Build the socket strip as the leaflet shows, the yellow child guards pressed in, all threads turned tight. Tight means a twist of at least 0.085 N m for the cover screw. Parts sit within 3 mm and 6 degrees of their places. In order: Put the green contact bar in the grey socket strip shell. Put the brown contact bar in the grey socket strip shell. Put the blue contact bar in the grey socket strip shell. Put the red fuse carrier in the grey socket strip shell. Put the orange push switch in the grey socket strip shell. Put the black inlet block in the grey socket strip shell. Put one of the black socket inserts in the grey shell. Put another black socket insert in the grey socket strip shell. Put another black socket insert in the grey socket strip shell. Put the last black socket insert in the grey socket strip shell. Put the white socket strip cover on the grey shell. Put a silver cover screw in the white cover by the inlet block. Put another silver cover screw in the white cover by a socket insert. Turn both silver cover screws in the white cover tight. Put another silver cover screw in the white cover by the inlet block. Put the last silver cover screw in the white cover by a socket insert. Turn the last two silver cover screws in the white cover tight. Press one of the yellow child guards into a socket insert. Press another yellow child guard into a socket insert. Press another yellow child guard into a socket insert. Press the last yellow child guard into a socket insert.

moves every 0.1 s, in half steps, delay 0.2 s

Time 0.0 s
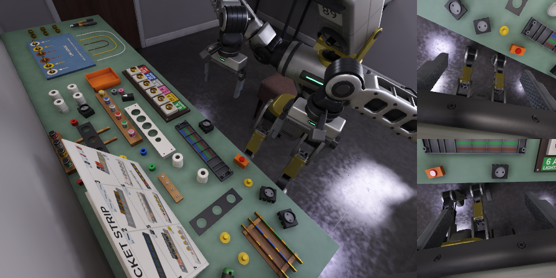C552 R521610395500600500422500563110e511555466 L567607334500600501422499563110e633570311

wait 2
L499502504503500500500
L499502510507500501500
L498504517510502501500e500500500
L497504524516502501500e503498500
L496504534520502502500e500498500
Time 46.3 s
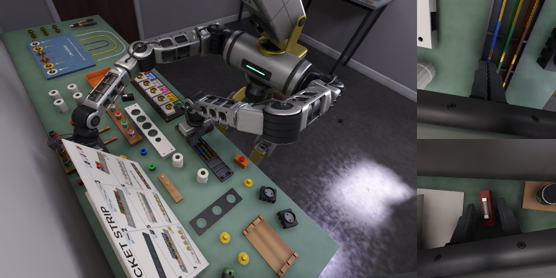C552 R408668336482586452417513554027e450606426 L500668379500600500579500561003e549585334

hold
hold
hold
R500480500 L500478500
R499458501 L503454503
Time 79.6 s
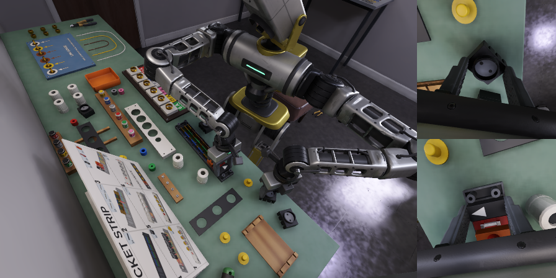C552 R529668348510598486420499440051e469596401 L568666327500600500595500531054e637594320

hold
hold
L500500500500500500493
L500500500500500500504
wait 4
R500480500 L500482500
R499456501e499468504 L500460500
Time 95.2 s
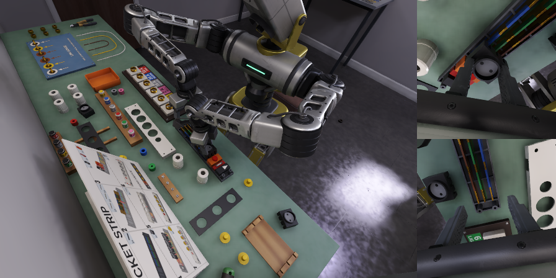C552 R491651394500600500420500440062e445585449 L514660367522597502535490593038e558585326

hold
hold
hold
L500502500
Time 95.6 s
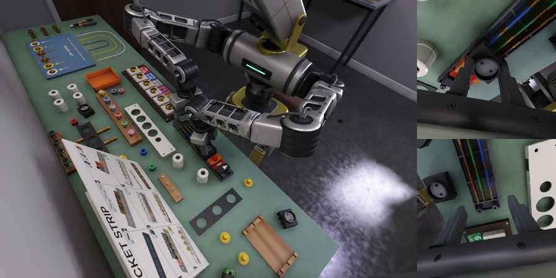C552 R491651394500600500420500440062e445585449 L514660367522597502535490593038e558585326

L499502499
L497502500500498500500
hold
hold
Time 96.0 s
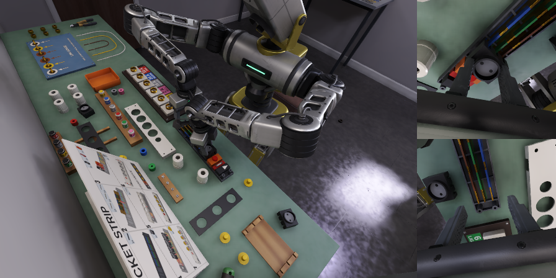C552 R491651394500600500420500440062e445585449 L513660367522597502535490593038e558586326

L501500499499500501500
L501502499496500507500
L501502501491500513500e506482500
L504502504488500516500
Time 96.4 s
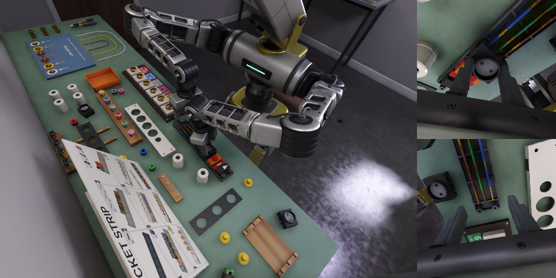C552 R491651394500600500420500440062e445585449 L513661366520598500534492594038e558585326

L504504504488500516500
L503506503491500513500
L501508501
L500508500
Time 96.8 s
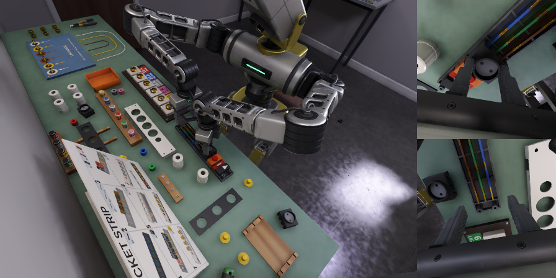C552 R491651394500600500420500440062e445585448 L514662367509599492535504594038e559582326

L499506501
L499502501503500503500
L500504500510500507500
L503504497512500508500
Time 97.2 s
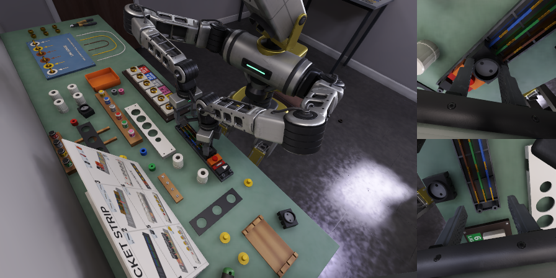C552 R491651394500600500420500440062e445585448 L514663367508599492534504594038e559582326

L501506499507500507500
L500506500
L500508500
L500508500
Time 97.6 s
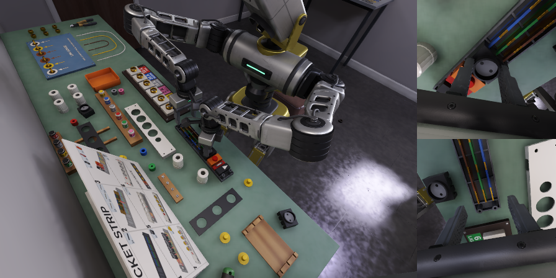C552 R491651394500600500420500440062e445585448 L514664367503600498534501594038e563584323

hold
hold
L500500500
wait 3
R509500503499482499491 L500500500500500500510
R519500506496460496500
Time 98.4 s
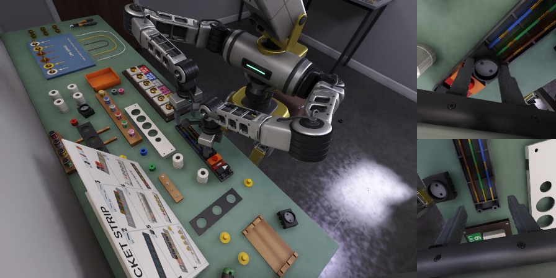C552 R491651394500600500420500440062e445585448 L514665367503600498534501594038e563585323

R529500510494444495500
R534502513496432493500 L500498500
R539502514497428492500 L500482500
R539502514497428492500e498502496 L503464497
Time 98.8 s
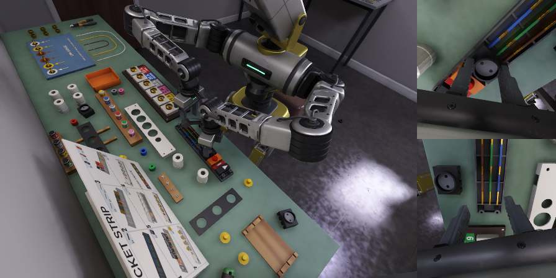C552 R496651396504600497449500414053e444587449 L514665367503600498534501594048e563585323

R537502516498426490500 L519450482501500501500
R537502516500426489500 L540446463502500504506
R539502514501428490500 L562460443503498506500
R537506516501428490500 L574478429504498507500e623490459
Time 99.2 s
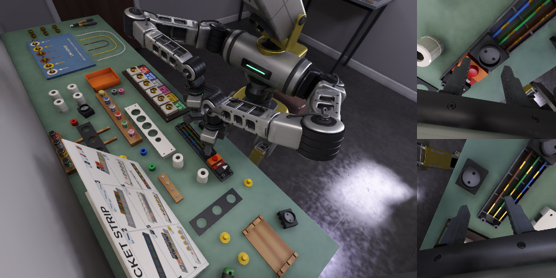C552 R505651399512599500501500400053e444588447 L518655363502600499534501594054e571580320

R536518517504428490500 L584492422503498508500e635502467
R532526516504432493500 L584498422503500508500e641514478
R522532512503454494500 L584500422503500508500e644522492
R512530505501476496500 L585500421503498508500
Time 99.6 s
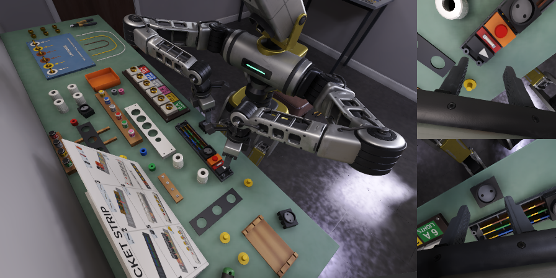C552 R512655403516598510552500414053e445592439 L535652347495600501533500594054e599580313

R503520503 L585500421502498507500
L583500419502498507500
L582500421503498508500
L582500421503498508500
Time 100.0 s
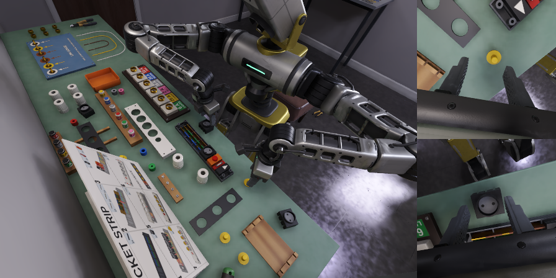C552 R514659404517598513561500420053e446595437 L553652330489599504533500595054e630588317

L582504423503498508500
L578508428502498507500
L564518440502498504500
L548526454502500504500
